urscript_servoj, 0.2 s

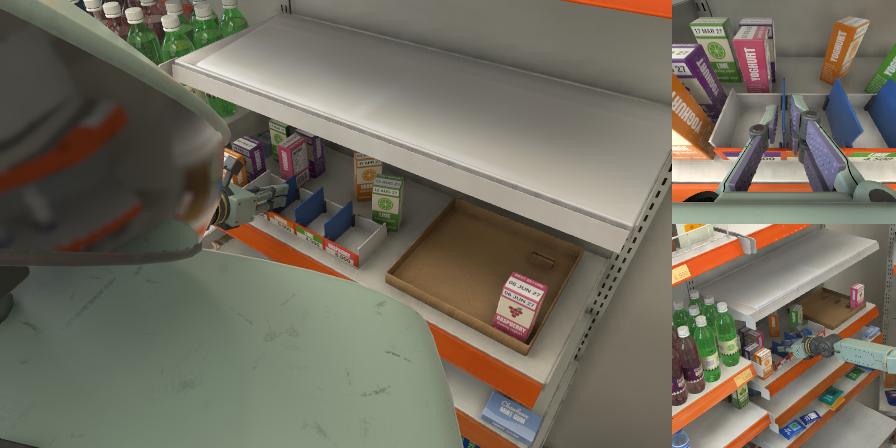R joints -91 96 101 118 96 12 -7, 786 137 819, 82 -39 -41, -43 -90 0, 14. Torso joints 548. Base. Camera 70 -172 1417, 72 19 -67, 22 -97 -4
servoj([-1.5905, 1.6731, 1.7580, 2.0678, 1.6828, 0.2153, -0.1225])
rq_move(225)
set_torso([0.548])
set_base([0.000, 0.000, 0.0000])

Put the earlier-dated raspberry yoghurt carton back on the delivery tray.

servoj([-1.6011, 1.6793, 1.7569, 2.0746, 1.6600, 0.2119, -0.1030])
